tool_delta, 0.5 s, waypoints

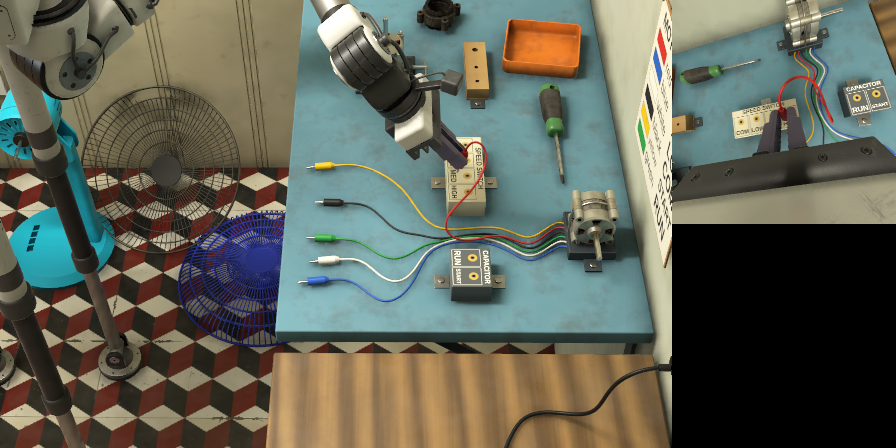R 130 1130 1141, 60 80 -2, -4 1 -100, 10. Camera 1238, -3 74 67, 100 4 0

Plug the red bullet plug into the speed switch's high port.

R491503530500527500490
